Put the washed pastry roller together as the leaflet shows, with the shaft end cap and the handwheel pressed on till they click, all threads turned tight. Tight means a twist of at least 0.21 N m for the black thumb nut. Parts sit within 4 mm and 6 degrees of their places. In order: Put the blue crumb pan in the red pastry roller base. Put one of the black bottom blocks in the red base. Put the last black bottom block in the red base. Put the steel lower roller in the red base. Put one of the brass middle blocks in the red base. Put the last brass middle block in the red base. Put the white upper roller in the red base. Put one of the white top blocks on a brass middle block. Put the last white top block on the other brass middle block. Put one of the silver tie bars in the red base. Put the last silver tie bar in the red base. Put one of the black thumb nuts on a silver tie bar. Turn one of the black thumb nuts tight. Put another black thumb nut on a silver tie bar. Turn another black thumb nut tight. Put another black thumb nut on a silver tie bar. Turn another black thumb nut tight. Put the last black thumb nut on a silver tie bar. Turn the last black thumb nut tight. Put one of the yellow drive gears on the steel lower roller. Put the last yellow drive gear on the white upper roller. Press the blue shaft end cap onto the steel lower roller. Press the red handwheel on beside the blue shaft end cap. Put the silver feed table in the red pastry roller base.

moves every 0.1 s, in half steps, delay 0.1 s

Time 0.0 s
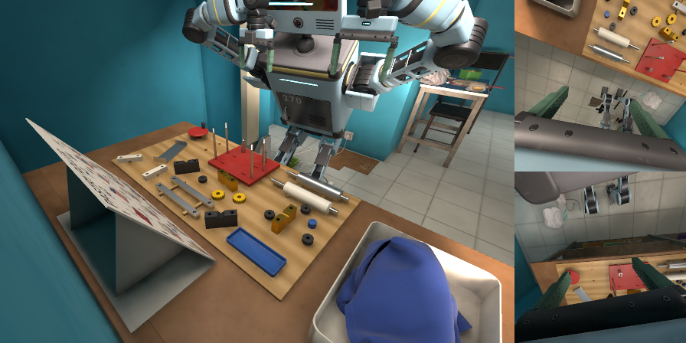C534 R502550485500600500583500445110e443518528 L566537405500600499417500556110e633519419

hold
B504499501
B516498502
B530496504
B543494506
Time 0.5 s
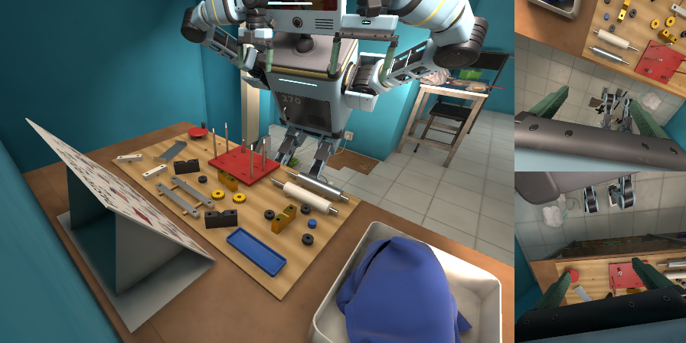C534 R499549480499600499584500445110e439518523 L564536401499600499417500555110e629519414

B552493508
B556493508
B555493508
B549494507
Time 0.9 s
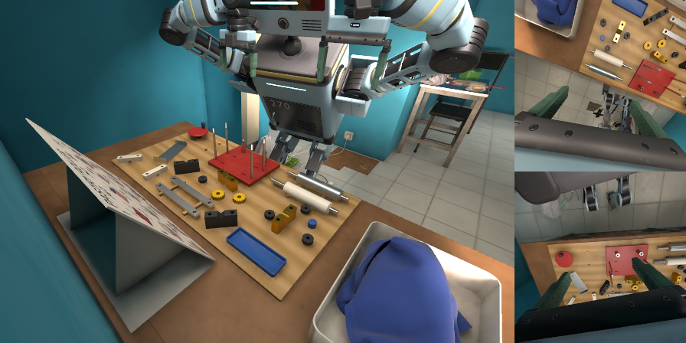C534 R483550460499600500585500447110e424518501 L550537382500600499415500553110e617519398

B539495506
B525497504
B510499502
hold
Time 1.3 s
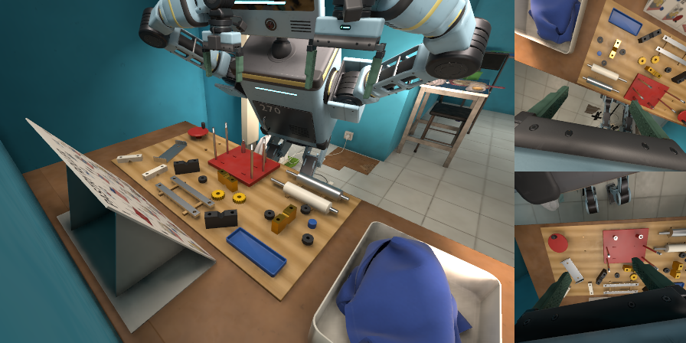C534 R476550449500600500586500448110e416518490 L544537371500600500415500552110e611519389

hold
hold
hold
hold
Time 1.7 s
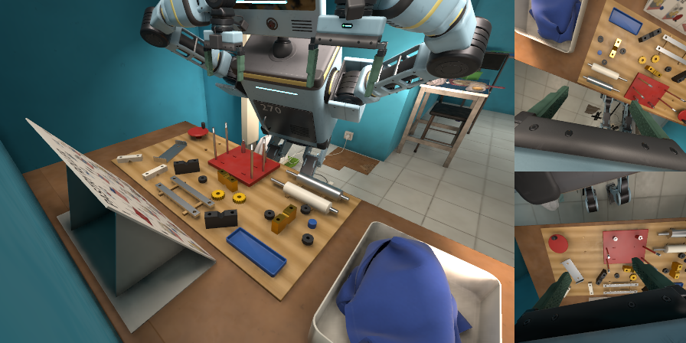C534 R477550450499600500586500448110e416518490 L545537373500600499415500552110e611519389

hold
hold
hold
R493508495501504498460 L495508496500496500460
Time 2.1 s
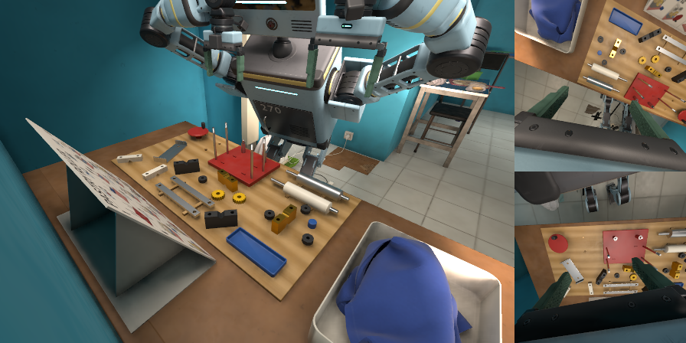C534 R477550450499600500586500448110e416518490 L545537373500600499415500552110e611519389

R488516488504508495460 L488518488502488501460
R475532476506514492460 L475538478504476500460
R461550464509522489460 L464558467506466501468
R451566452512528483460 L453574458508456501500
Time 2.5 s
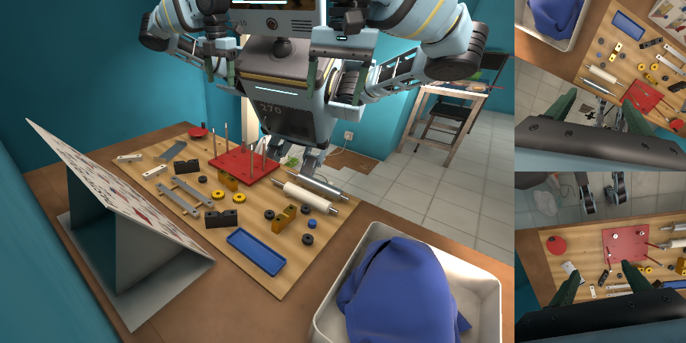C534 R473555446504600503581498441067e414522490 L541543369500600501408499540074e609520388

R443576445515532480500e472560503 L445586450508448501500e463524480
R439582441515534480500e477558503 L443594447508446501500e459524480
R439582441515536480500e481558498 L441594446508444501500
R439582441516536479500 L441594446510442502500
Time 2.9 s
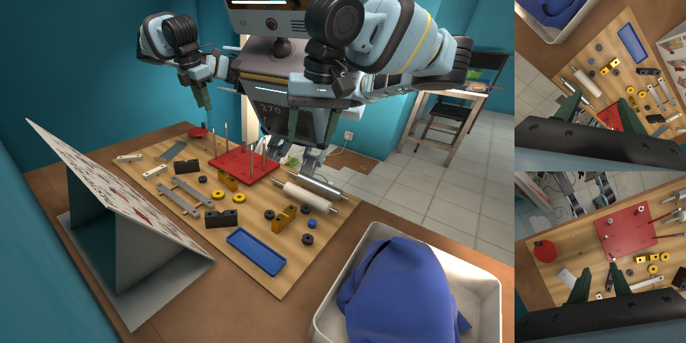C534 R460572434521597511563495423034e408535490 L529562358497600508400497502064e601526383

R438582438514536478500 L441596444509442504500
R441582440512536481500 L440596443507444503500
R446578444513534484500 L439594445508444501500
R455568454511526485500 L442592448508444501500
